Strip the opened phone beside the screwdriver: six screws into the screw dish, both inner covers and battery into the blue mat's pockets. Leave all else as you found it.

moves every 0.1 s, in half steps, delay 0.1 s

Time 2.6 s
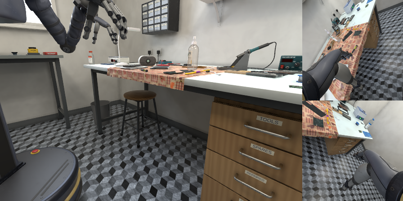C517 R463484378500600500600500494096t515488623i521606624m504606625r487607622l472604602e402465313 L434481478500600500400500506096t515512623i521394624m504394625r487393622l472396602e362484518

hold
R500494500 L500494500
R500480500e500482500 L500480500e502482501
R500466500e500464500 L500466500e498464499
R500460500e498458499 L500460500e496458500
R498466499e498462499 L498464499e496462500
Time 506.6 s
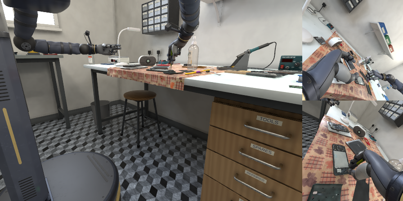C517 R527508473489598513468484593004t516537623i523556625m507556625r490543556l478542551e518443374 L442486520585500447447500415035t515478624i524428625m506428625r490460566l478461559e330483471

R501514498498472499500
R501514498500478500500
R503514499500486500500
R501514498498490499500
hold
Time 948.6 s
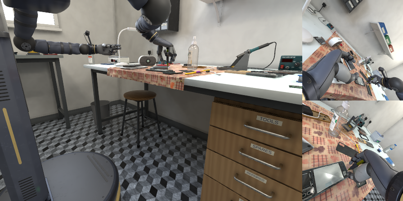C517 R521508469514599502599486496023t515528624i524566626m507566625r490541566l479539559e502464388 L441486520585500447447500415035t515478624i524428625m506428625r490460566l478461559e330483471

hold
hold
hold
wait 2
Rt500505500i500494500m500495500
hold
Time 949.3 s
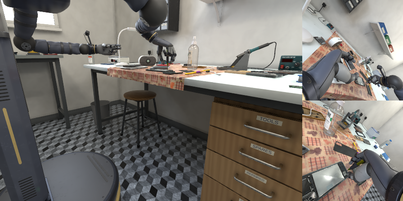C517 R521508469515599501598485490023t515528624i524566626m507566625r490541566l479539559e501465391 L441486520585500447447500415035t515478624i524428625m506428625r490460566l478461559e330483471

Ri500494500m500494500
Rt500504500i500494500m500494500
Rt500504500m500495500
Rt500504500
Rt500502500
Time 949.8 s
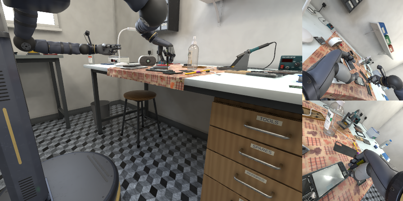C517 R521508469515599501598485490008t515534624i524557626m507558626r490541566l479539559e501465391 L441486520585500447447500415035t515478624i524428625m506428625r490460566l478461559e330483471

Rt501506498i499495498m499495498r500500499
Rt502513495i498491497m499492496r500500497l500500498
Rt502517493i498490496m499490495l501500497
R499516497499496502500i498490496r500500497
R499516497499492502500t502518494i498489496r500500497l501501497
R502516497498486503500m500491496
R502516497498482503500r500500497l500500498
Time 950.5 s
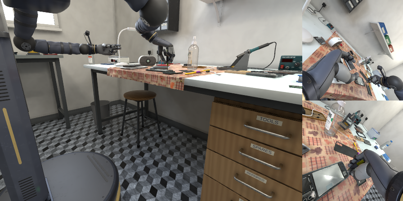C517 R521508469515599502599485493003t515537623i525555625m506555625r490541562l479539556e501465390 L442486520585500447447500415035t515478624i524428625m506428625r490460566l478461559e330483471

R500516496499478502500t501516494i497492497m500492496l500500498
R500516496497472501500t501513495i497494498m499493497r500501497l500500498
R499516497497468501500t501510496i498495498m499495497l500501498
R500516496499464502500t500508497i498495498m500496498r500501498
R502516494499462502500t500507498r500501498l500501499e521486456
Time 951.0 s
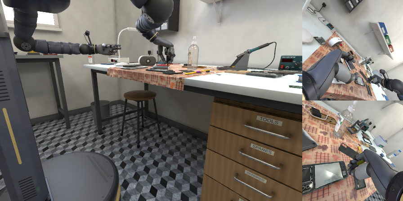C517 R520508469514599504598485515003t515537624i524555626m506555625r490541558l479540553e504463383 L441486520585500447447500415035t515478624i524428625m506428625r490460566l478461559e330483471

R502516494499460502500t500510497i498494498m500495498l500501499e521482456
R502516494499458502500t500512496i498493497r499501499e519482455
R502516494499456502500l500501499
R502516494499456502500t500511496
R503516495497458501500
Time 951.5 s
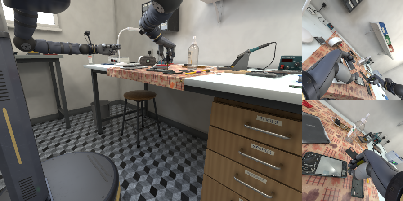C517 R521508468512599509585485551003t515537624i524555625m506555625r490542556l478541551e510458371 L441486520585500447447500415035t515478624i524428625m506428625r490460566l478461559e330483471

R503516495497458501500
R503516495497456501500t500512496
R503516495499456502500t500513495i498492497m500494497
R503516495498458503500e516468479
R503518495496458502500e516464486
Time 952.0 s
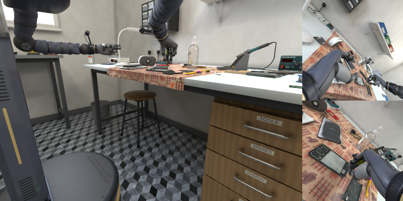C517 R521508468508599513557485580003t515537624i524555625m506555625r489542556l478542551e514451362 L441486520585500447447500415035t515478624i524428625m506428625r490460566l478461559e330483471

R502518497497458501500e515464491
R502518494499456502500
R502518494499456502500
R503518495497458501500
R502518497496460502500t500514495m500493497
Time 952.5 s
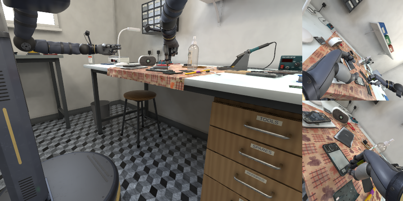C517 R521508468502599515521485597003t515537623i524554625m506555625r489542556l478542551e519440360 L442486520585500447447500415035t515478624i524428625m506428625r490460566l478461559e330483471

R502518497496462502500
R503518495497464501500i498492497
R503518495497464501500
R503518495497462501500
R502518497499460502500t500513496
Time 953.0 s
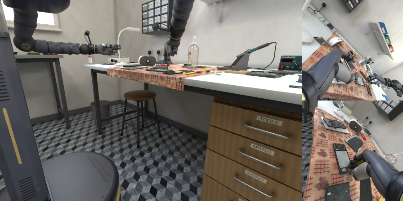C517 R521508467497599514486486598003t515537623i525554625m507555625r489542556l478542551e521433365 L441486520585500447447500415035t515478624i524428625m506428625r490460566l478461559e330483471

R502518497499464502500
R502518497497468501500t500512496i498493498m499494497
R501516498498472499500t499511496
R499516497498476499500t499510497i498494498m500495498
R501516498497482501500t499508497
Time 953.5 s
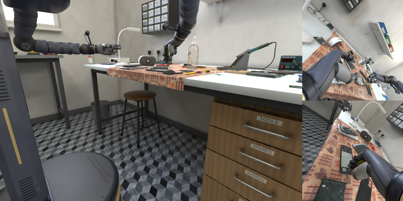C517 R522508468493599513456485589003t515537624i525554626m506555625r489542556l478542551e519439369 L441486520585500447447500415035t515478624i524428625m506428625r490460566l478461559e330483471

R501516498497486501500t499507497i498495498m500496498
Rt500506498i498496499
Rm500497499
Rt500510497i499495498m500496498
Rt500511496i499494497m500495498
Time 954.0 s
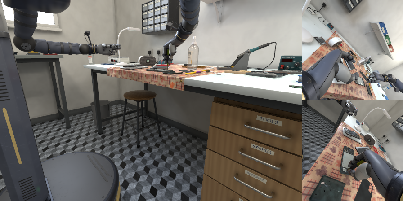C517 R521508468491599512447486584004t514536624i524554626m506555625r489542556l478542551e519440372 L441486520585500447447500415035t515478624i524428625m506428625r490460566l478461559e330483471

Rt500510497
Ri498495498
Rt500508498i499496499m500496499
Rt500503499i500499499m500499499
Rt500499500i500501500m500501500
Rt500498500i500502500m500502500
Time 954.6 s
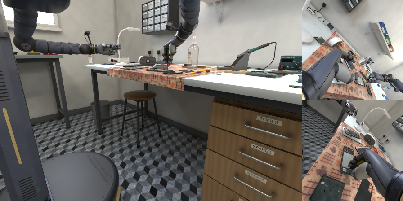C517 R522508468491599512447486584004t514536624i524554625m506556626r489542556l478542551e519440372 L442486520585500447447500415035t515478624i524428625m506428625r490460566l478461559e330483471

Rt500497500i500503500m500503500
Rt500496500i500504500m500504500
Rt501492500i500510500m500510500r500499502l501498504
Rt501495500i499508500m500508500r500498506l500499503
Rm500504500r500500505l501498506
